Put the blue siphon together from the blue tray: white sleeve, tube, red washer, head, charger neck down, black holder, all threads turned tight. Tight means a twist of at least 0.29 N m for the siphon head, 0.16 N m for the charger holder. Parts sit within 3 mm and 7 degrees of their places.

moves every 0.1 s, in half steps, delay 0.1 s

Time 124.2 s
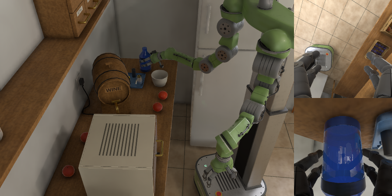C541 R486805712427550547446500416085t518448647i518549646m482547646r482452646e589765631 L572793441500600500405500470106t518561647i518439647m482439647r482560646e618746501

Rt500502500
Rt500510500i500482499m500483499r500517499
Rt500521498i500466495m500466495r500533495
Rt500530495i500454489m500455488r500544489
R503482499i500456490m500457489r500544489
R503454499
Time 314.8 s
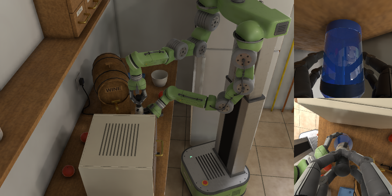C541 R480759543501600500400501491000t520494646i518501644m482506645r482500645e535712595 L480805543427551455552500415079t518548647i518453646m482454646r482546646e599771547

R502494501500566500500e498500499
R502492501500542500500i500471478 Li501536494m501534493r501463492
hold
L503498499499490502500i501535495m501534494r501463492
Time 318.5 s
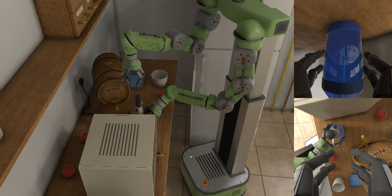C541 R474739558500600500402501522036t519474646i518526647m482526647r482474646e533701601 L481804544427550454554500416097t519557647i518444646m482443646r482556647e599770547

L550464533i500497500
L564454541
L571452544
L566456541
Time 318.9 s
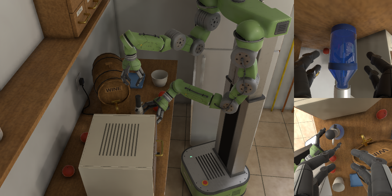C541 R473739558500600500402500522036t519474646i518526647m482526647r482474646e532701601 L492797551427550454553500415106t519561647i518439646m482439646r482561647e606770546

L554462535
L532478520
hold
hold
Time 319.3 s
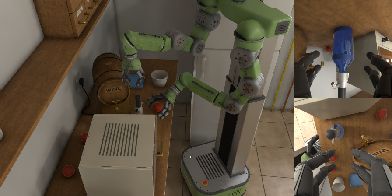C541 R474739558500600500402500522036t519474646i518526647m482526647r482474646e532701601 L501791557427550454553500415106t519561647i518439646m482439646r482561647e610770543

hold
hold
hold
L503496504
hold
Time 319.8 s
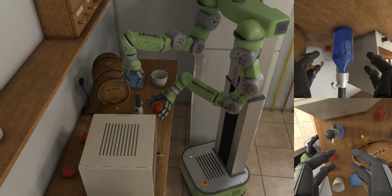C541 R473739558500600500402500522036t519474646i518526647m482526647r482474646e532701601 L501791556427550454554500416106t519561647i518439646m482439646r482561647e610770543

L503498504
hold
hold
hold
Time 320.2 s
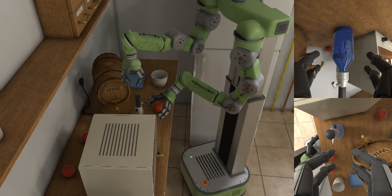C541 R473739558500600500402500522036t519474646i518526647m482526647r482474646e532701601 L501790557427550454554500416106t519561647i518439646m482439646r482561647e610769543

hold
hold
hold
hold
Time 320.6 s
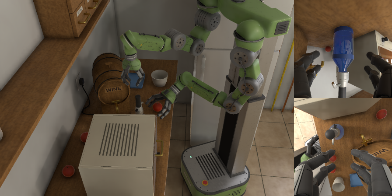C541 R473739558500600500402500522036t519474646i518526647m482526647r482474646e532701601 L501790557427550454554500416106t519561647i518439646m482439646r482561647e610769543

hold
hold
hold
hold
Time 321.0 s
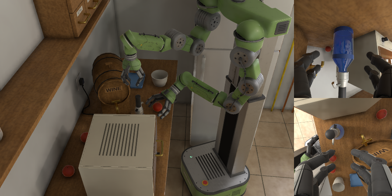C541 R473739558500600500402500522036t519474646i518526647m482526647r482474646e532701601 L501790557427550454554500416106t519561647i518439646m482439646r482561647e610769543

done
